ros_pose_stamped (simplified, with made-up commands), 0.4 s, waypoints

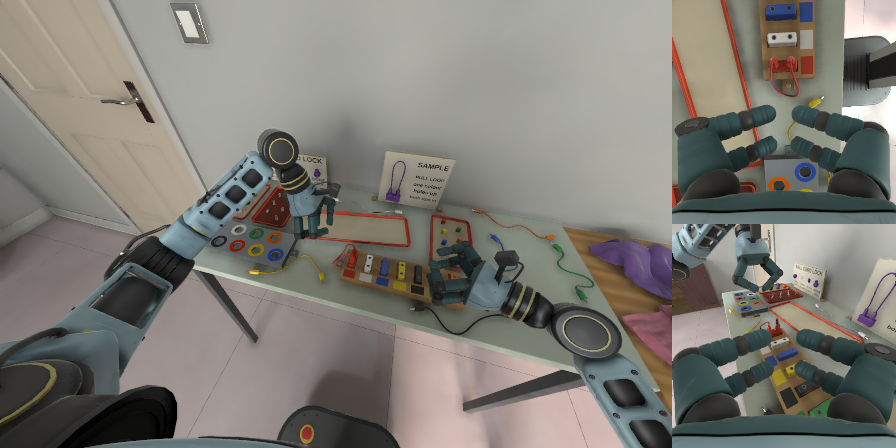R 430 -104 141, 48 86 -18, 88 -48 0, 21, tips 19 -18 109, 19 19 109, -19 18 109, -19 -18 109. L 488 132 111, -2 -37 -93, -99 10 -2, 13, tips 19 14 109, 19 -15 109, -19 -14 109, -19 15 109. Base. Camera 130 18 515, 69 16 -71, 22 -97 0
right_pose: {position: {x: 0.4304, y: -0.1037, z: 0.1413}, orientation: {x: -0.661, y: -0.391, z: -0.552, w: 0.325}}
right_gripper: {position: 0.0208}
right_thumb: {thumb_x: 0.0186, thumb_y: -0.0183, thumb_z: 0.1091}
right_index: {index_x: 0.0186, index_y: 0.0187, index_z: 0.1090}
right_middle: {middle_x: -0.0186, middle_y: 0.0183, middle_z: 0.1088}
right_ring: {ring_x: -0.0186, ring_y: -0.0183, ring_z: 0.1086}
left_pose: {position: {x: 0.4879, y: 0.1316, z: 0.1113}, orientation: {x: 0.658, y: -0.729, z: 0.133, w: 0.136}}
left_gripper: {position: 0.0128}
left_thumb: {thumb_x: 0.0186, thumb_y: 0.0142, thumb_z: 0.1088}
left_index: {index_x: 0.0186, index_y: -0.0148, index_z: 0.1092}
left_middle: {middle_x: -0.0186, middle_y: -0.0145, middle_z: 0.1091}
left_ring: {ring_x: -0.0186, ring_y: 0.0146, ring_z: 0.1088}
base: {forward: 0.0000, left: 0.0000, turn_left: 0.000}

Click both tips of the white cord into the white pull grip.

right_pose: {position: {x: 0.4310, y: -0.1049, z: 0.1408}, orientation: {x: -0.661, y: -0.390, z: -0.553, w: 0.325}}
right_index: {index_x: 0.0186, index_y: 0.0188, index_z: 0.1089}
right_middle: {middle_x: -0.0186, middle_y: 0.0182, middle_z: 0.1088}
right_ring: {ring_x: -0.0186, ring_y: -0.0183, ring_z: 0.1087}
left_pose: {position: {x: 0.4854, y: 0.1281, z: 0.1104}, orientation: {x: 0.648, y: -0.738, z: 0.125, w: 0.141}}
left_gripper: {position: 0.0131}
left_thumb: {thumb_x: 0.0186, thumb_y: 0.0138, thumb_z: 0.1086}
left_index: {index_x: 0.0186, index_y: -0.0150, index_z: 0.1094}
left_middle: {middle_x: -0.0186, middle_y: -0.0142, middle_z: 0.1094}
left_ring: {ring_x: -0.0186, ring_y: 0.0150, ring_z: 0.1089}
base: {forward: 0.0001, left: -0.0002, turn_left: 0.000}
